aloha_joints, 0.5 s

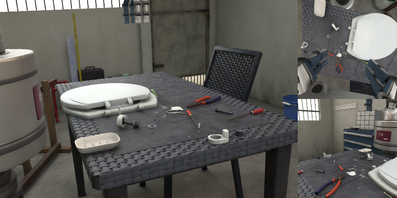R joints -20 34 86 0 61 20, 526 185 333, 0 0 -100, 0 100 0, 120. Torso joints 81. Camera 175 -869 356, 33 90 -27, 93 -36 -5
[-0.357, 0.587, 1.498, 0.000, 1.057, 0.357, 1.00, 0.081]

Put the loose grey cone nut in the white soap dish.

[-0.357, 0.585, 1.496, 0.000, 1.061, 0.357, 1.00, 0.060]
